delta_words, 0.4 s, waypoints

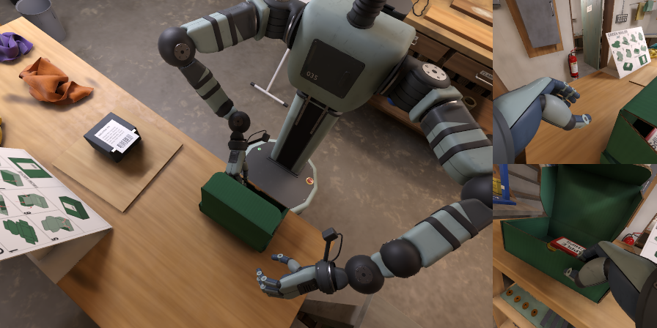R 78 763 307, 39 81 -45, -51 -22 -83, 0, tips 15 34 102, 18 43 105, 4 41 104, -11 39 102. L 119 612 46, -52 72 46, 73 10 68, 36, tips 13 -15 104, 17 -64 105, 4 -64 105, -11 -64 102. Base. Camera 805, 10 89 44, 99 -11 0

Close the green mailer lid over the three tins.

R down 9 away 2 tipaway 1t503533478i498479488m500488493r502494497 L left 17 up 4 away 18 tipnear 15 cw 22 tipright 4 open 1t500501501i500500500m500500500r500500500 B500500500
